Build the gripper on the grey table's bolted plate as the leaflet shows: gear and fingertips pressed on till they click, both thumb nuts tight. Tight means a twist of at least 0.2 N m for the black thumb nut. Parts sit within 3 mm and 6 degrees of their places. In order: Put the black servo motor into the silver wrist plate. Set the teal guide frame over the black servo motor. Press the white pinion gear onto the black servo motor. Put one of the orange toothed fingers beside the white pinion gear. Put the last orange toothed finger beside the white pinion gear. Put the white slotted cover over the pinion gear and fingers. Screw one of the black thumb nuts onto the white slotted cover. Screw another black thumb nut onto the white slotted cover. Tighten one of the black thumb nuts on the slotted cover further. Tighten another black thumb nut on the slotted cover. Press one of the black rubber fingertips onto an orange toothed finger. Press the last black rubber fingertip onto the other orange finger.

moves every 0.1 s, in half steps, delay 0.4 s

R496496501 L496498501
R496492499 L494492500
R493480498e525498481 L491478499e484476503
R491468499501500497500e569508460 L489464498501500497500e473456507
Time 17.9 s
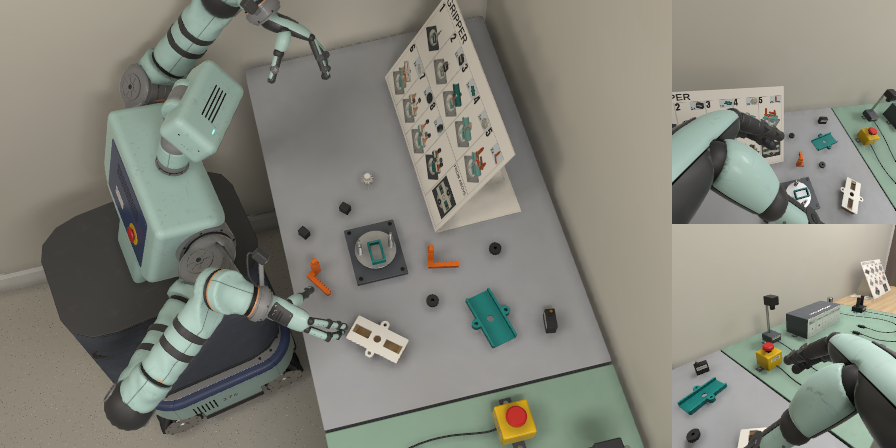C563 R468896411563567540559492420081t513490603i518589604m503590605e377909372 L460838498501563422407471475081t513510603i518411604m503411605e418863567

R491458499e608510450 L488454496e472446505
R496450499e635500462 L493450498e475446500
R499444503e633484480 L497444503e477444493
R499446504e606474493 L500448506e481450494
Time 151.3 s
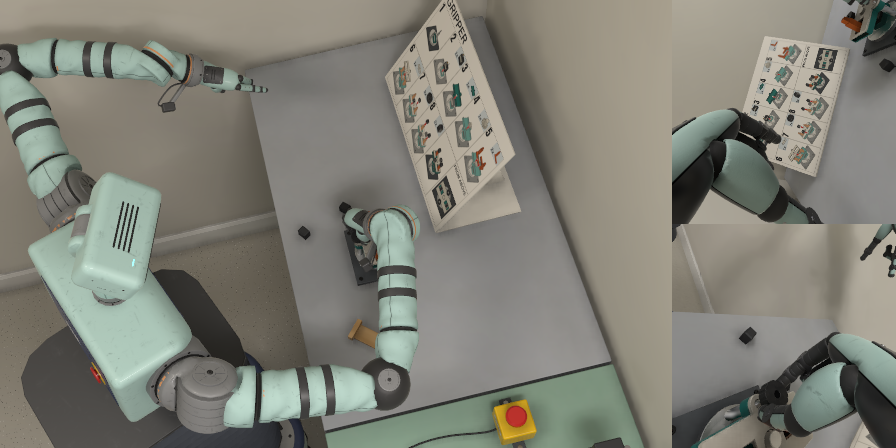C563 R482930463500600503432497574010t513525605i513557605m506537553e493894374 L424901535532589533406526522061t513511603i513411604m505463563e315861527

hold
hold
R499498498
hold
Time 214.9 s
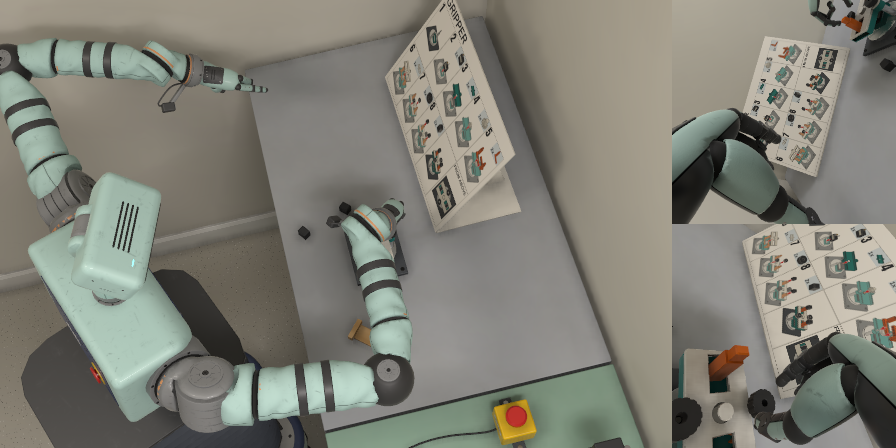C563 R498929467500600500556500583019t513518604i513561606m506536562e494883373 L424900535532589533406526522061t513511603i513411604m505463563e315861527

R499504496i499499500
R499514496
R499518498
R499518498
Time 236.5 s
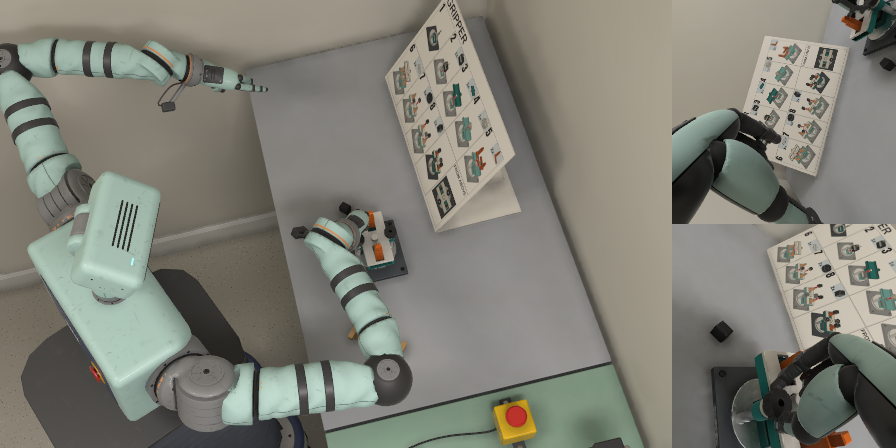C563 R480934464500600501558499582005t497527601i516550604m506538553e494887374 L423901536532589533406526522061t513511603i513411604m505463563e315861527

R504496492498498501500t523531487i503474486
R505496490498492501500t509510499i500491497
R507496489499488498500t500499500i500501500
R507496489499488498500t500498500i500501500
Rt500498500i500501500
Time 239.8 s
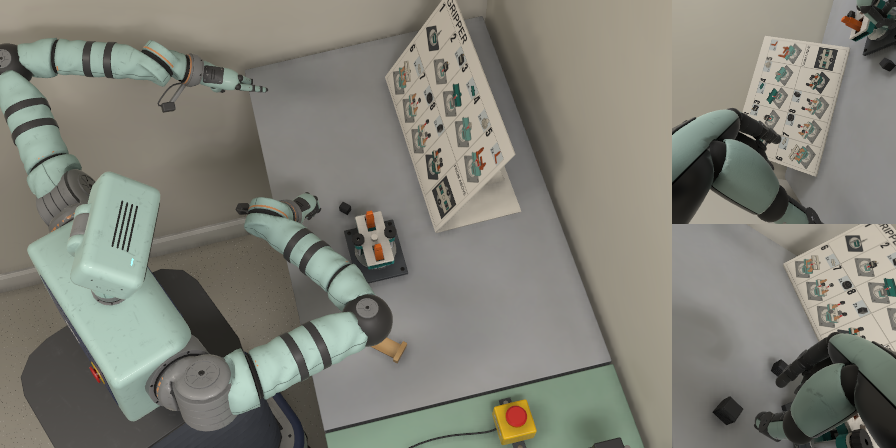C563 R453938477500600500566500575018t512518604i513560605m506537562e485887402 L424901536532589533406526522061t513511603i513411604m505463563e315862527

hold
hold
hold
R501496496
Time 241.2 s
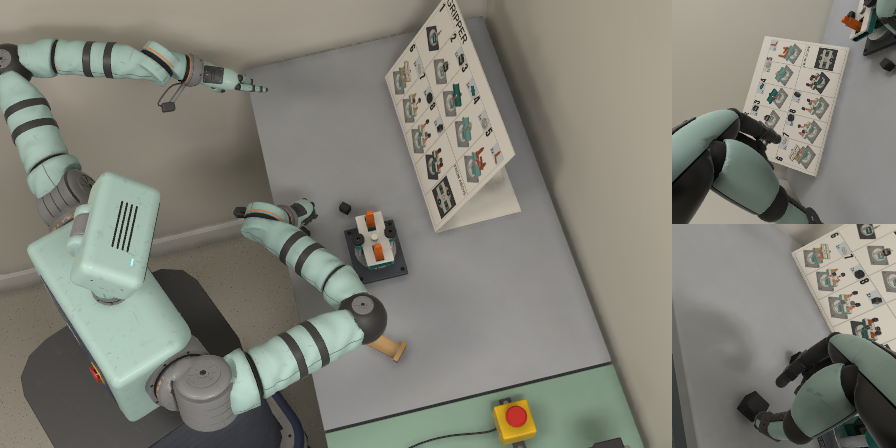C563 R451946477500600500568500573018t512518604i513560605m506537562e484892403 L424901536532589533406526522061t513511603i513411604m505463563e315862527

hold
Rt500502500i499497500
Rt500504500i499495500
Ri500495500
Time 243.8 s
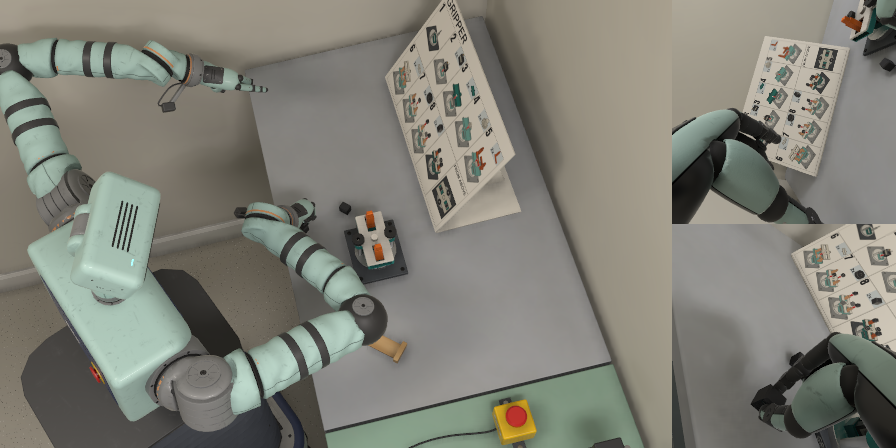C563 R452944477500600500567500574005t513526604i513549605m506537554e484892403 L424901536532589533406526522061t513511603i513411604m505463563e315862527

R553444469498464501500
R555454469498464501500
R559462467501464502500
R560468467501464502500
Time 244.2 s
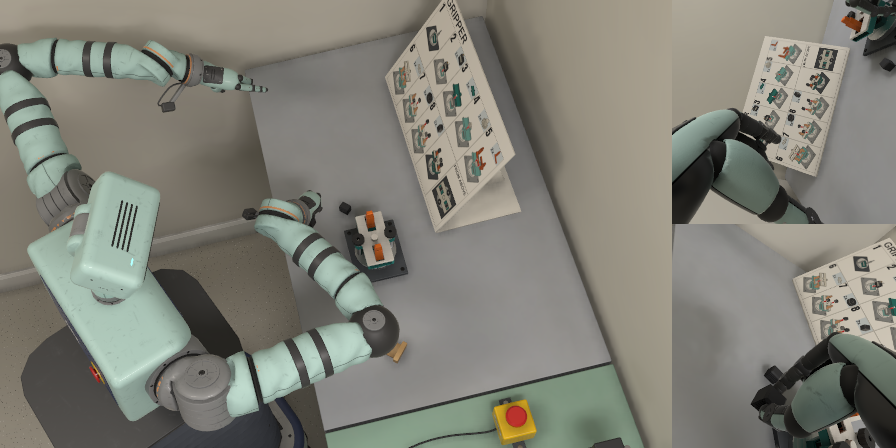C563 R458930474500600500551500586005t513526604i513549605m506538553e489885395 L424901536532589533406526522061t513511603i513411604m505463563e315862527

R560472465500464500500
R560476465500464500500
R562482466500466500500
R559490467500468500500
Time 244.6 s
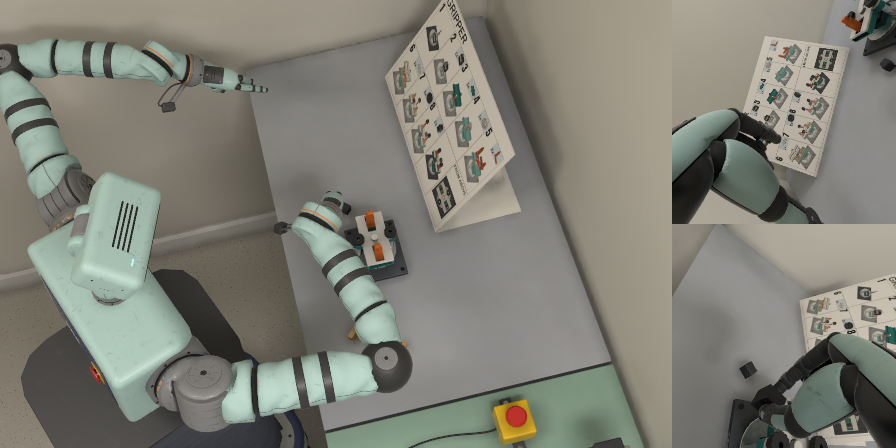C563 R471921467500600500525500597005t513526604i513549605m506538553e494881378 L424901536532589533406526522061t513511603i513411604m505463563e315861527

R549498470497470499500
R537506479497476499500
R523512486500484500500
R510510492
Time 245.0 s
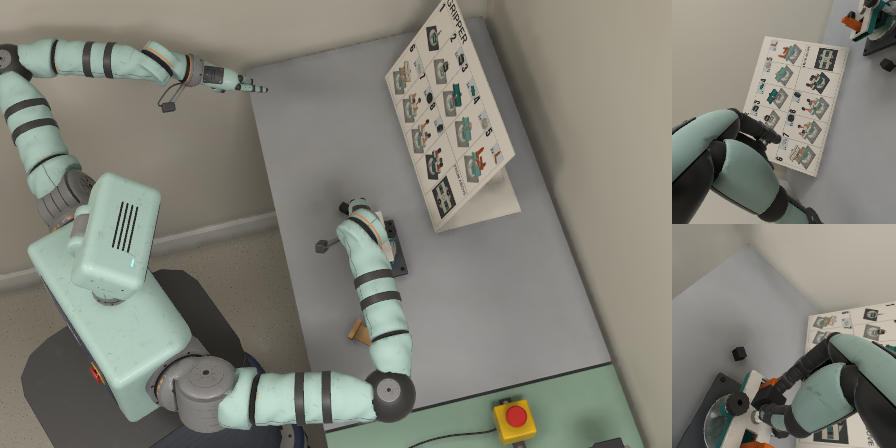C563 R484917460499600500499500600005t513526604i513549605m506538553e495880365 L424900535532589533406526522061t513511603i513411604m505463563e315861527

hold
R499496498499500498500
hold
R497498499
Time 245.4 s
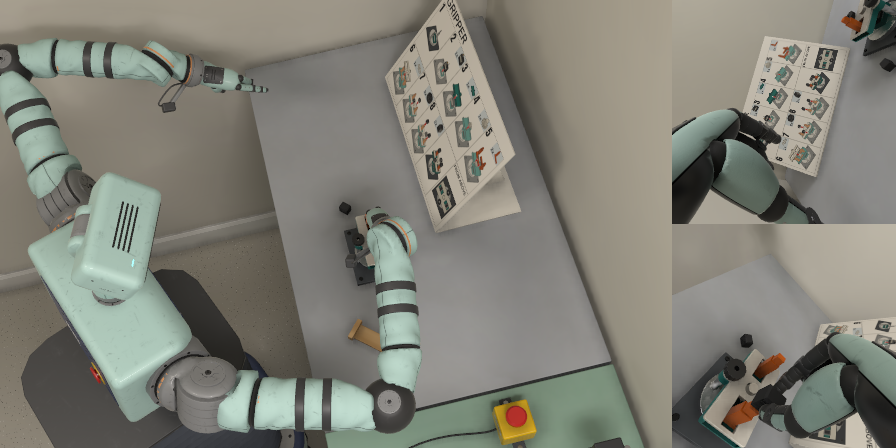C563 R492919456499600499483501599005t513526604i513549605m506538553e494883361 L424901535532589533406526522061t513511603i513411604m505463563e315861527

R497502499
R497506497
R497506497
R499504498
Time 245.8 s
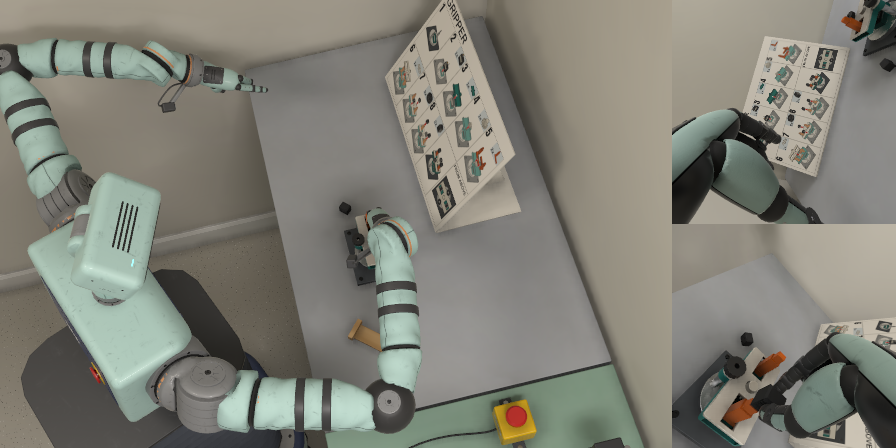C563 R492919456500600499483501599005t513526604i513549605m506538553e494883361 L424900535532589533406526522061t513511603i513411604m505463563e315861527

R499504498
R497504499
R497506499
R499506498
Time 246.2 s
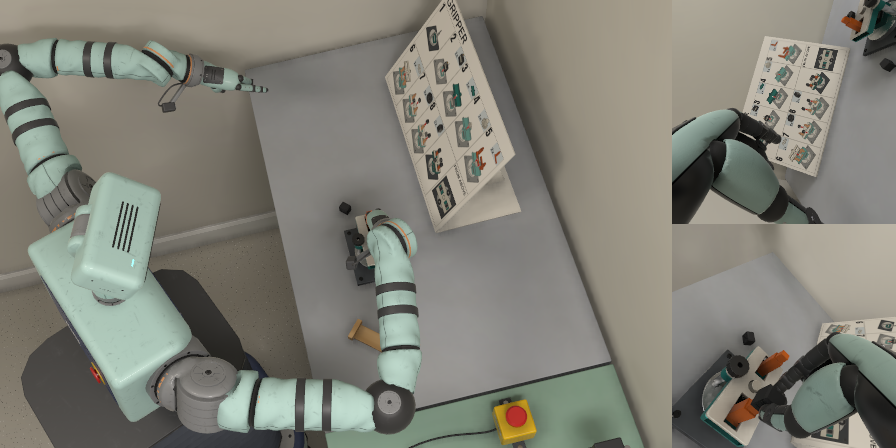C563 R492921456500600499483501599005t513526604i513549605m506538553e494884361 L424900535532589533406526522061t513511603i513411604m505463563e315861527

hold
R499500496
hold
R499500498
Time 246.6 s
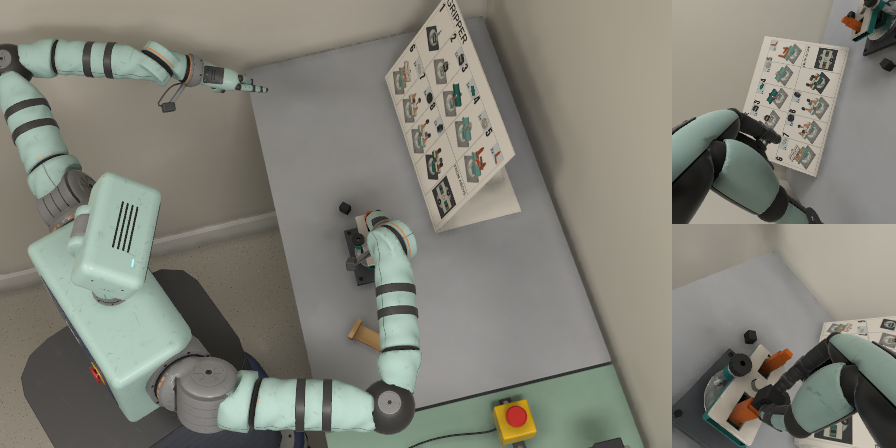C563 R491922456500600499483501599005t513526604i513549605m506538553e494885361 L424900535532589533406526522061t513511603i513411604m505463563e315861527

Rt503517494i503485494
Rt504526489i505476488m500499501
Rt505531485i506471484
R499500498i505470483m499500500
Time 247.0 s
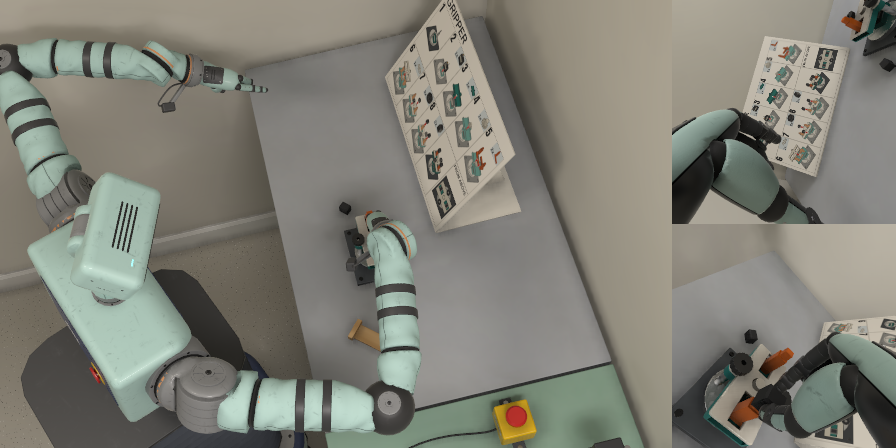C563 R491923456500600499483501599005t513526604i513549605m506538553e494885361 L424900535532589533406526522061t513511603i513411604m505463563e315862527

R499502498i506470483
R499504496t504530485
R499508496
R499512498
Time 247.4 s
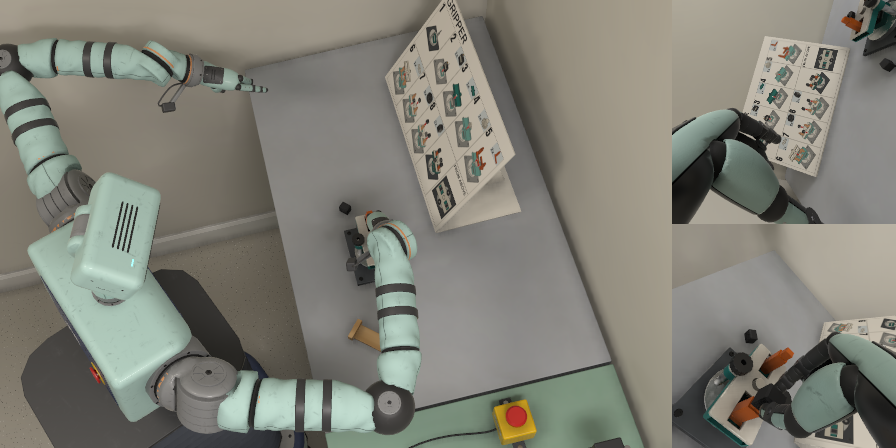C563 R492923456500600499483501599004t513527604i513549605m506537554e494885361 L424900535532589533406526522061t513511603i513411604m505463563e315862527

R499514498
R499514498
R499516498
hold
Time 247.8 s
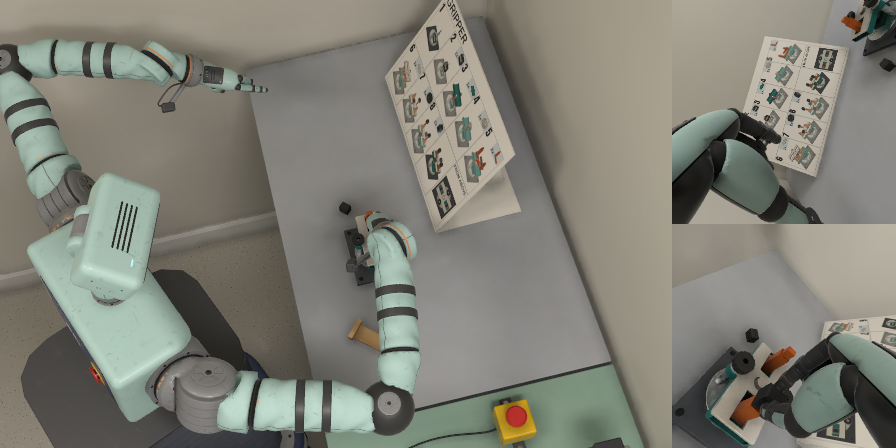C563 R491924456500600499483501599004t513527604i514549605m505538553e494886361 L424900535532589533406526522061t513511603i513411604m505463563e315862527

hold
R501504497
R499498498
R499492498
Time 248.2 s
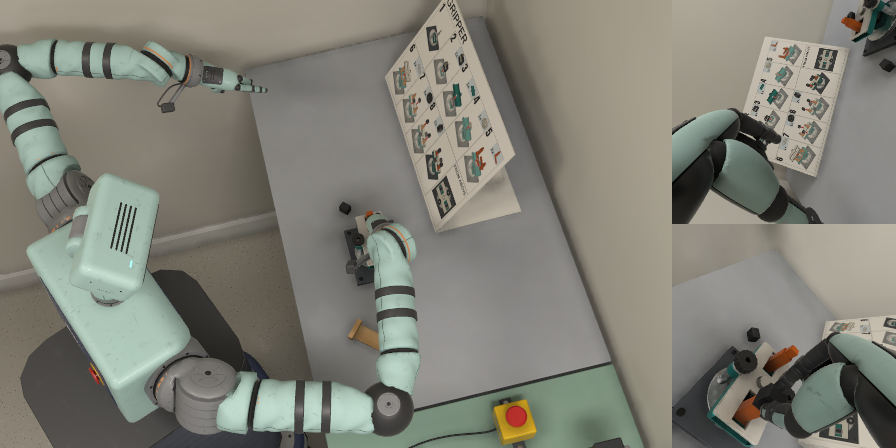C563 R491925456500600499483501599004t513527604i514549605m505538553e494887361 L423900535532589533406526522061t513511603i513411604m505463563e315862527

R499488496
R499490496
hold
hold
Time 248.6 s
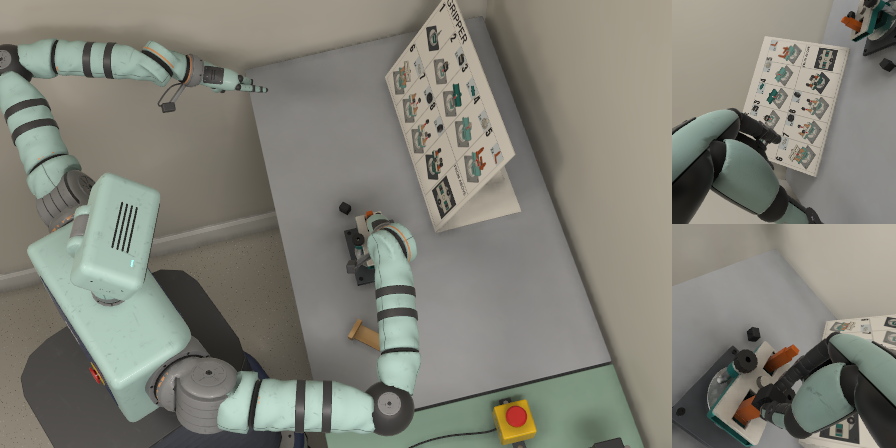C563 R491925456500600499483501599004t513527604i514549605m505538553e494887361 L424901535532589533406526522061t513511603i513411604m505463563e315862527

hold
R497496499
R497500499t504524490i504476488
Rt501508498i501491497
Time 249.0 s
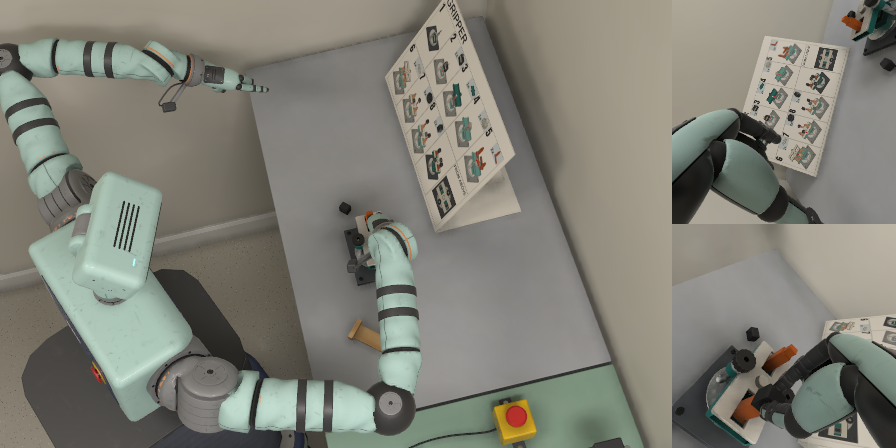C563 R492925456500600499483501599004t512527604i514549605m505538553e494886361 L424900536532589533406526522061t513511603i513411604m505463563e315861527

R499498496t500499500i500501500
Rt500499500i500501500
Rt500499500i500502500
Rt500498500i500502500
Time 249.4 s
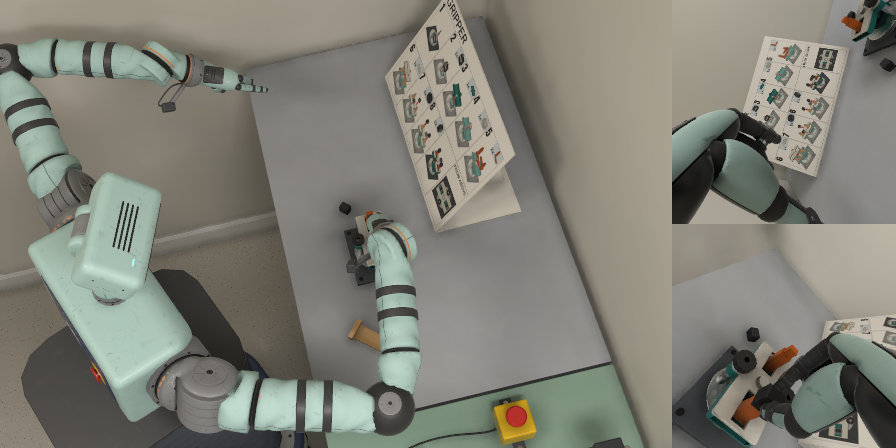C563 R491925456500600499483501599004t513527604i514549605m505538553e494886361 L424900535532589533406526522061t513511603i513411604m505463563e315861527

Rt500495500i499506500m500500501
Rt500494500i499507500m500501503
Rt500497500m500499506
Rm500497505
